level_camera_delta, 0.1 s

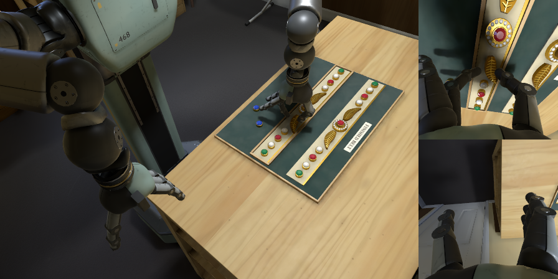R -210 559 271, 0 100 0, 69 0 72, 126, tips 0 -75 145, 23 74 147, 0 74 147, -23 74 147. L 151 774 673, 0 100 0, 83 0 -55, 24, tips 0 21 145, 23 -100 132, 0 -20 146, -23 -100 131. Base. Camera 822, -12 78 61, 99 15 0

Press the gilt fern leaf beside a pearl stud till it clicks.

R500500500500500500500 L498500496500490499503t500502500i500497497m500498500r500497498 B500500500
